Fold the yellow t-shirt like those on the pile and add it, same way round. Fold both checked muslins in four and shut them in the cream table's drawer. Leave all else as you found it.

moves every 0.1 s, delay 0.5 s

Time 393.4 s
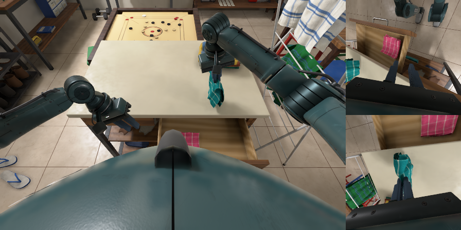C555 R542609368525597507404526490004e574567305 L463622322546589500411546500028e384575270 E500555

hold
R506500496
R512499491500501499500
R518499487500501498500
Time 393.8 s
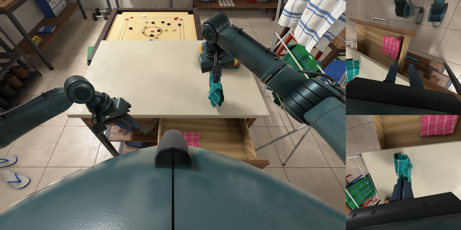C555 R542609368525597507404526490004e574567305 L463622322546589500411546500028e384575270 E500555

R522499485500501497500
R524499483500501497500e526499489
R524499483501502497500e530491490
R524499483500502497500e529487491
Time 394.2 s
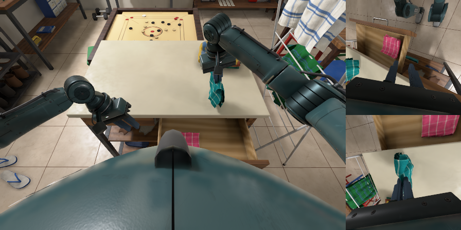C555 R545609366525596507404526490004e577567304 L463622322546589500411546500028e384575270 E500555

R524499483500501498500e527490489
R524499483500501498500e527488488
R524500482500502497500e525488488
R524501483500502497500
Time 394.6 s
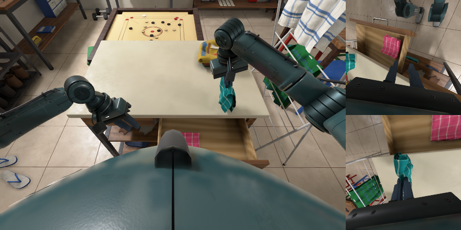C555 R555609359530595508405530492004e589567299 L463622322546589500411546500028e384575270 E500555

R523504483499501497500
R523506483499502497500
R523507483500502497500
R523508483500502497500
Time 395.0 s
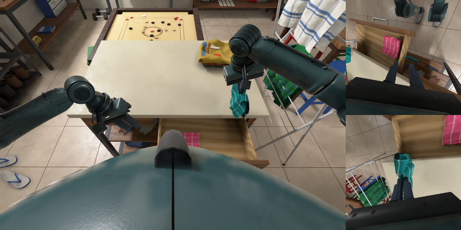C555 R566608351534594508406534495004e601562294 L463622322546589500411546500028e384575270 E500555

R523508483499502496500
R522508483499502496500
R522509483499502497500
R520512484499502497500
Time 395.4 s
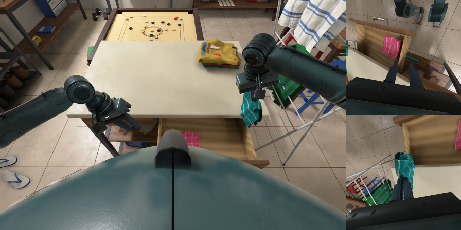C555 R576611343538592506408538497004e609561287 L463622322546589500411546500028e384575270 E500555

R518515485499502497500
R514519487499501497500
R511523489499501497500
R507525491498501497500
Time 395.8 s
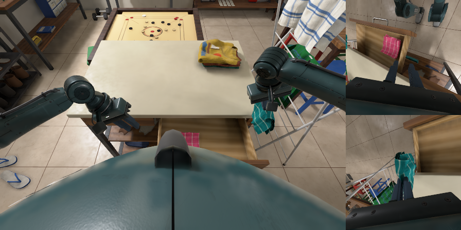C555 R586614335543590504410543499004e615561280 L463622322546589500411546500028e384575270 E500555

R504525492498501497500
R495524496
R486523499500500498500
R480518500500500497500e486511512
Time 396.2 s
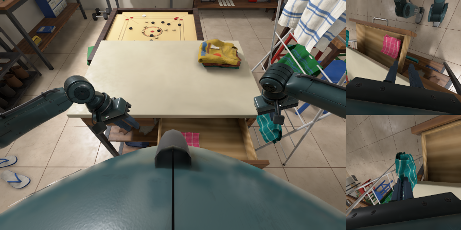C555 R593623330547588502412547500004e618562275 L463622322546589500411546500028e384575270 E500555

R477515500
R475512500501500498500
R474512499
R474511500500500499500
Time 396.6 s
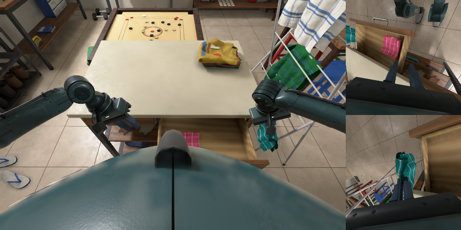C555 R591634328550587500413550500004e614568276 L463622322546589500411546500028e384575270 E500555

R474511500
R474512500500500499500
R474513500
R474513500500500501500
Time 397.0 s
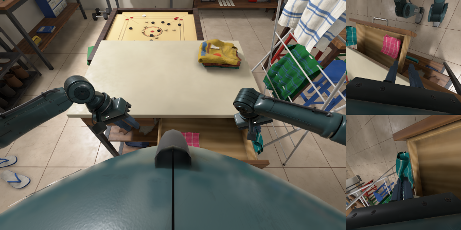C555 R580640327553585501415553500004e607573281 L463622322546589500411546500028e384575270 E500555

R474514500500500503500
R475515500500500504500
R476514500500500504500
R480512500500500503500
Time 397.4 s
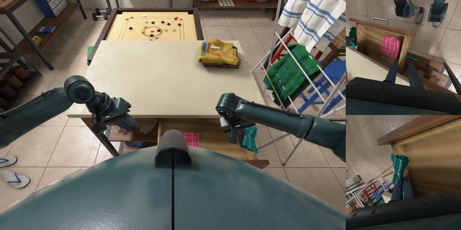C555 R568645327554584500416554500004e597579285 L463622322546589500411546500028e384575270 E500555

R486508500500500502500
R493504500
hold
hold
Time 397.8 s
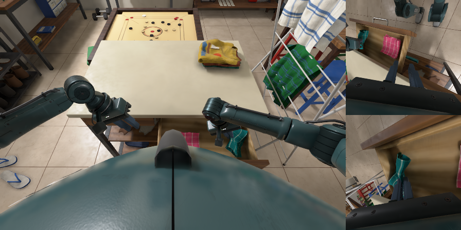C555 R557652327549587500413549500004e590583287 L463622322546589500411546500028e384575270 E500555

hold
hold
R497501500500500501500
R492502500500500502500
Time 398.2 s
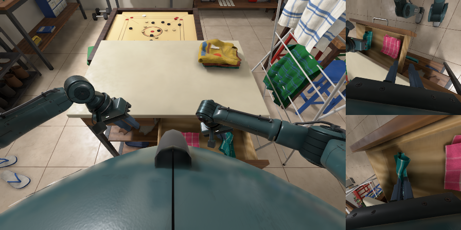C555 R553654327548588500412548500004e587585287 L463622322546589500411546500028e384575270 E500555

R488504500500500502500e494500503
R486505500500500503500
R486507501501500505500
R486510500500500507500
R487511500500500508500
R488512500500500509500
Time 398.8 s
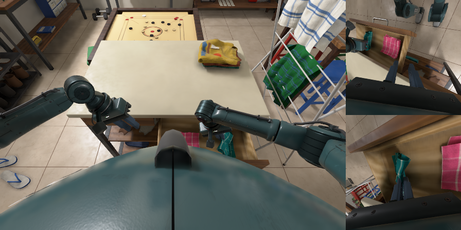C555 R550655327546589500411546500004e585585288 L463622322546589500411546500028e384575270 E500555

R490514500500500510500
R493514500501500511500
R495512500501500510500
R496508500500500507500
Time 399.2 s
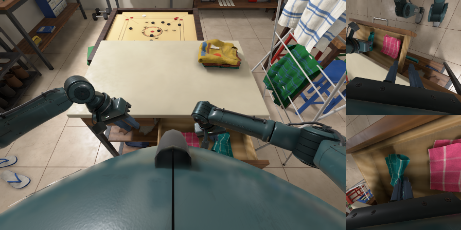C555 R544659328537593500407537500004e583587287 L463622322546589500411546500028e384575270 E500555

R499504500
hold
hold
R500500500
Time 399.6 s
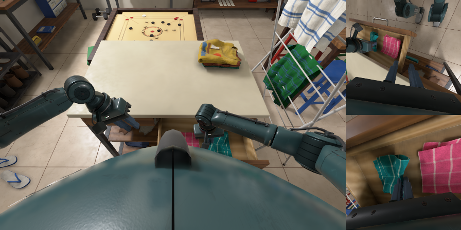C555 R541665327522598501402522500004e585589284 L463622322546589500411546500028e384575270 E500555

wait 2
R500505500500500504500
R501511500500500508500
R501513500500500509500
R501511500500500509500
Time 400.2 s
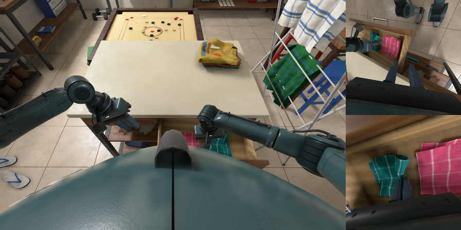C555 R540666327520598500402520500004e586589284 L463622322546589500411546500028e384575270 E500555

R501507500
R501502500500500502500
hold
hold
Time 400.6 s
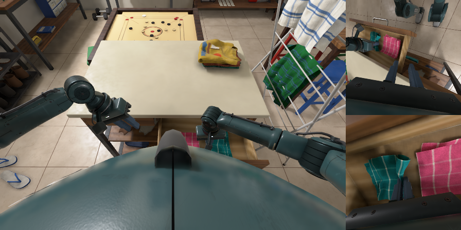C555 R540670327511599500401511500004e588590281 L463622322546589500411546500028e384575270 E500555

R501503499500500499540
R501503499500500499540
R501503499500500500539
hold
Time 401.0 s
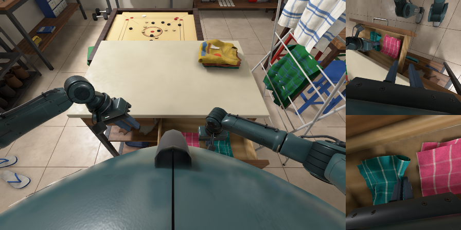C555 R541671328505600500400505500004e589590280 L463622322546589500411546500028e384575270 E500555

R501502499
hold
hold
hold
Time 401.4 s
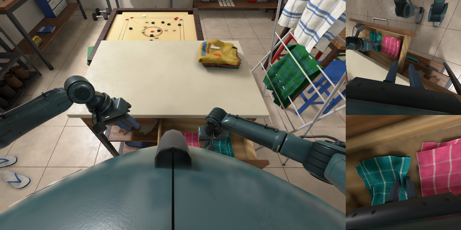C555 R541671328506600501400506500024e589590280 L463622322546589500411546500028e384575270 E500555

hold
hold
hold
hold
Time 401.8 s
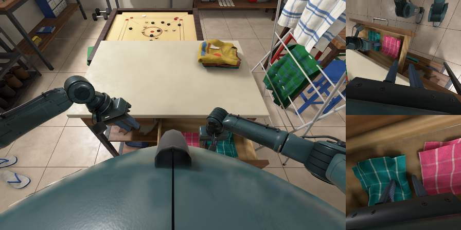C555 R542671328506600500400506500044e590590280 L463622322546589500411546500028e384575270 E500555

R496498500
R496492499
R500485500
R501481500
R500480499
R500480498e507492503
R500481497e507491503
R500481497
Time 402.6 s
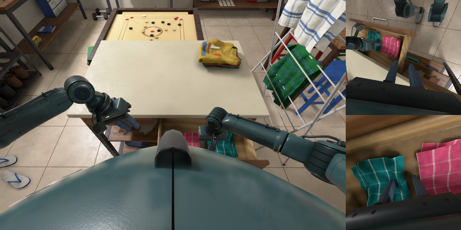C555 R541668327506600500400506500046e591589280 L463622322546589500411546500028e384575270 E500555

R500481497
R500481497
R500485498
R500491499
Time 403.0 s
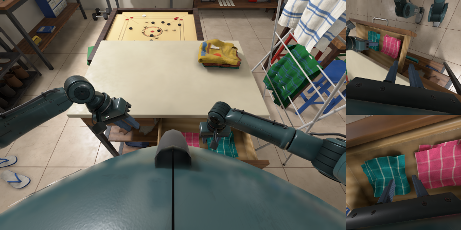C555 R541660327506600501400506500046e594586281 L463622322546589500411546500028e384575270 E500555

R500496499
hold
R500500500
hold
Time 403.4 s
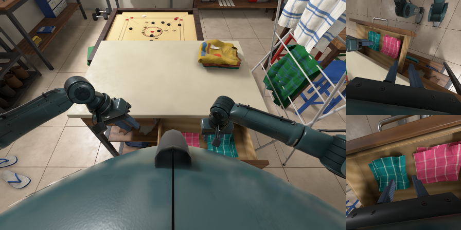C555 R541651325506600501400506500046e597584281 L463622322546589500411546500028e384575270 E500555

hold
R499496497500496500479
R498491494501491500500
R498487492502487501500
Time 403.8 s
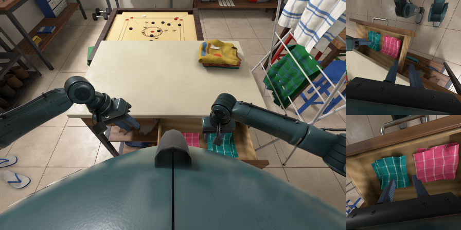C555 R541650325506600501400506500046e597583281 L463622322546589500411546500028e384575270 E500555

R498484489503484501500
R497484488503483501500
R497484488503483501500
R497485488503483501500
R497487487503483501500
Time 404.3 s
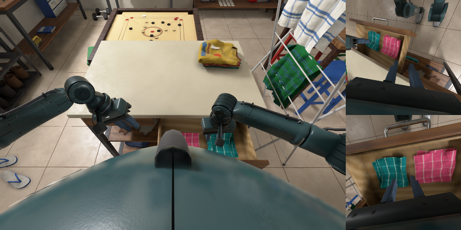C555 R540646323505600503401505488025e599582280 L463622322546589500411546500028e384575270 E500555

R497493487503483500500
R497498486502483498500
R497500485502484497500
R497500485503484498500
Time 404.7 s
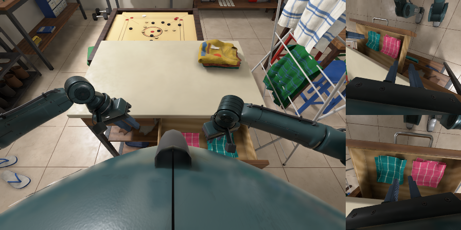C555 R539639318502600509407505463025e604579279 L463622322546589500411546500028e384575270 E500555

R497501485503483498500
R497500485503483498500
R497500485503483498500e503496501
R497500485503483497500
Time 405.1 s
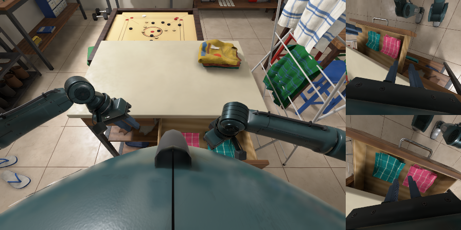C555 R537637311501599513420509440025e607577277 L463622322546589500411546500028e384575270 E500555

R497500486503483497500
R496502485503483498500
R497509485503484499500
R499516485504484499500
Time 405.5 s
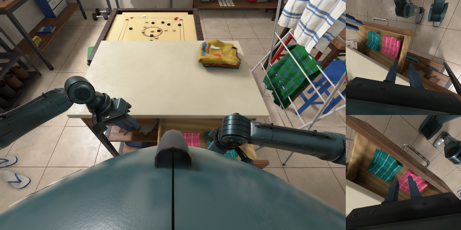C555 R536637304500598518439514422025e608576277 L463622322546589500411546500028e384575270 E500555

R500520485504484499500
R500520485504483499500
R500520485504483499500
R500519485504484500500
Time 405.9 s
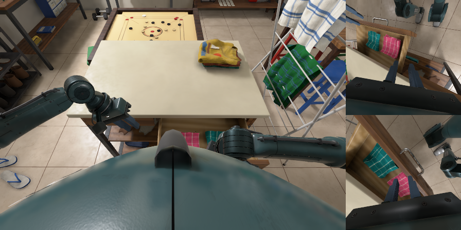C555 R535638298498597523462520410025e609576275 L463622322546589500411546500028e384575270 E500555

R500515488503487500500
R500510492502491500500
R500506495
hold
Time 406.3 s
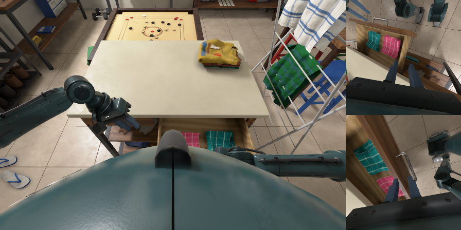C555 R534647291493596528486526405025e611577271 L463622322546589500411546500028e384575270 E500555

hold
hold
R499504502
R498510503
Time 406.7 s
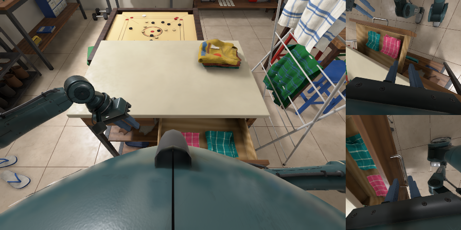C555 R535652287489595529500530404025e612578269 L463622322546589500411546500028e384575270 E500555

R498516504
R498520505
R498521505
R498520505
R498516504e493505504
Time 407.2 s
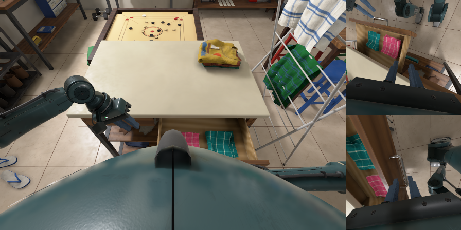C555 R534654288489595529500530404025e611579269 L463622322546589500411546500028e384575270 E500555

R498511502
R499505501
hold
hold
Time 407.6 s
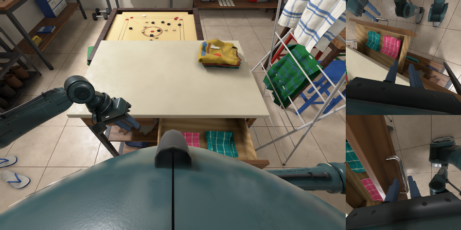C555 R534662290489595529500529404025e608582269 L463622322546589500411546500028e384575270 E500555

R500500500500500500475
hold
hold
hold
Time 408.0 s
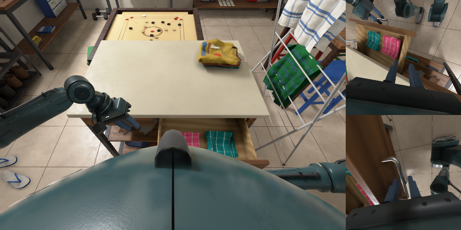C555 R533666291489595529500530404025e607583270 L463622322546589500411546500028e384575270 E500555

hold
hold
hold
hold
hold
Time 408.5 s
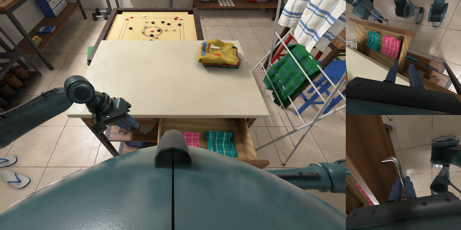C555 R533666291489595529500530404010e607583270 L463622322546589500411546500028e384575270 E500555

hold
R500500504503500500500
R500500510506500500500
R500500518508501500500
R501499527511501500500
R501499531513501500500
R501499531513501500500
R500499530512501500500
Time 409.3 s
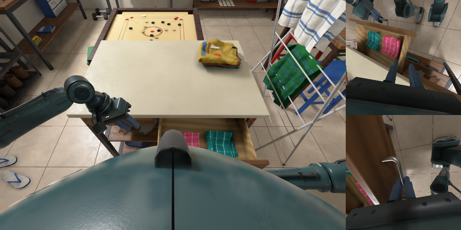C555 R533666291489594531501532405010e607583270 L463622322546589500411546500028e384575270 E500555

R500498531512501500500
R500498531512501500500
R501498531512501500500e493503505
R501498530511501500500
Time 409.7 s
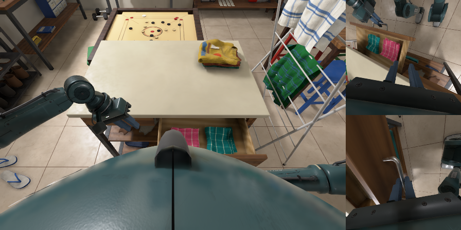C555 R533666299489589544501545410010e606585269 L463622322546589500411546500028e384575270 E500555

R501498530510501500500
R500498530509501500500
R500498529509501500500
R500497529509501500500
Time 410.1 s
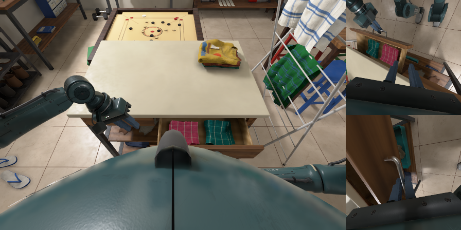C555 R533666310489581557501558418010e604586270 L463622322546589500411546500028e384575270 E500555

R501497529509501500500
R501497530509501500500
R501497530510501500500
R500497529510501500500e490503507
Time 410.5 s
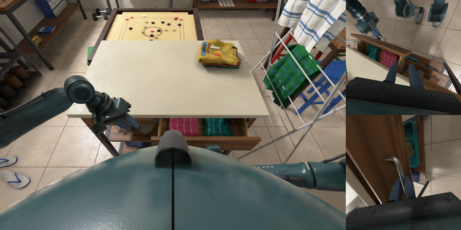C555 R533666320488574567501567426010e602587271 L463622322546589500411546500028e384575270 E500555

R500497529509501500500
R501497529507501500500
R501497528505501500500
R501497523504501500500
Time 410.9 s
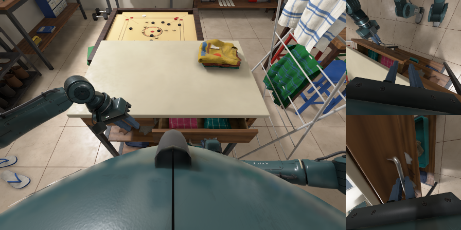C555 R533666330488566575501575434010e599589272 L463622322546589500411546500028e384575270 E500555

R500497518
R500497512
R500497509502501500500
hold
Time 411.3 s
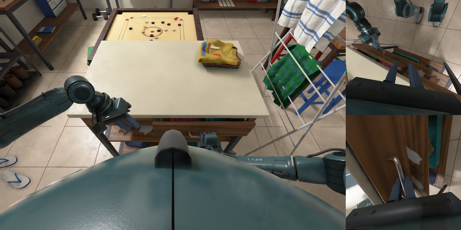C555 R533666339489558581501581442010e595590275 L463622322546589500411546500028e384575270 E500555

hold
R500497510
R500497513
R500497517
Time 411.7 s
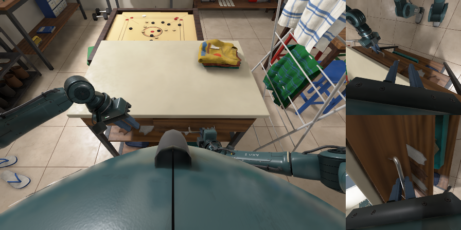C555 R533666343489556582501582443010e594590275 L463622322546589500411546500028e384575270 E500555

R500497519
R500497519
R500497519
R500497516
R500497513
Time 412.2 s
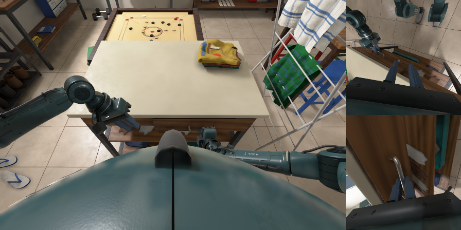C555 R533666345489556582501582443009e594590276 L463622322546589500411546500028e384575270 E500555

hold
R500497508
hold
hold
